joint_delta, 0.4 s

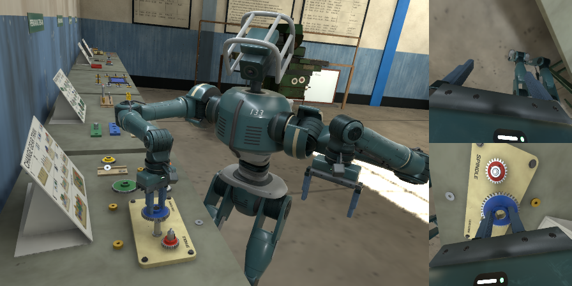R joints 87 21 -86 90 -93 92 -17, 476 -49 106, 0 1 -100, 100 -8 0, 33. L joints 148 95 -122 132 -75 112 -139, 273 373 208, -1 0 -100, 0 -100 0, 110. Torso joints 400. Base. Camera 1049 494 607, -79 -50 -34, -56 82 10

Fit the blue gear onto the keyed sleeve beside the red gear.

R487481491486487486505488 L500501500501500500500500 B500500500
